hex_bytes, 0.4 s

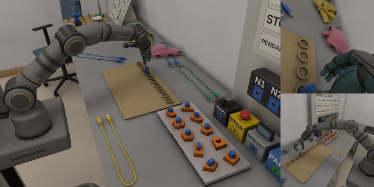R -9 550 1090, 1 100 0, 31 0 95, 27, tips 13 20 104, 20 59 105, 6 59 105. Base. Camera 635, -4 56 82, 100 7 0

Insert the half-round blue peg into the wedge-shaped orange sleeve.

8097F98278248106CBAB2800800800800800800800800800800800800
